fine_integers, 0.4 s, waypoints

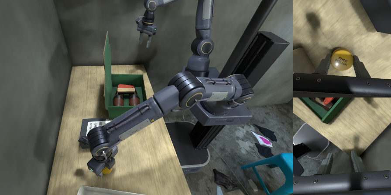R 424 -266 1082, 6 8 -100, 77 -64 0, 45. L 635 401 856, 1 0 -100, -63 -77 -1, 52. Base. Camera 565 637 1515, -16 -69 -71, -99 12 11
42367,-26615,108206,-28047,-13050,-1381,4508,63548,40058,85560,-29516,10562,-74,5227,0,0,0

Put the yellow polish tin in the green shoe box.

42353,-26696,108249,-28047,-13050,-1394,4508,58876,30248,96940,-27407,15381,-32,4206,4,4,0
